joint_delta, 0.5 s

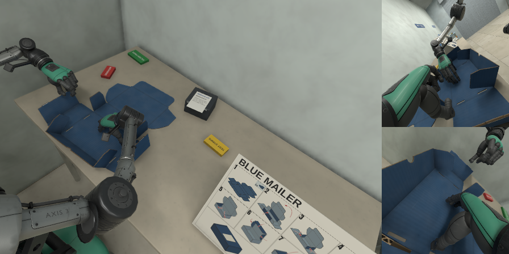R joints 49 25 -63 69 87 -58 -65, 486 -31 15, 1 4 -100, 1 100 4, 96, tips 16 -13 122, 21 106 124, 4 107 126, -13 107 122, -28 105 102. L joints 32 31 -19 70 98 -85 -85, 488 172 110, 1 -44 -90, -2 90 -44, 27, tips 17 -17 106, 16 -76 107, 6 -44 74, -10 -40 66, -22 -39 60. Torso joints 319. Base. Camera 137 -512 775, 59 25 -76, 52 -84 13

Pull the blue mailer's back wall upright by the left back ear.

R496482492462500499478500t497506501i500500499m499503500r500500500l500499500 L573502398540360556561499t499501500i500500500m500500500r500500500l500500500 T499 B500500500
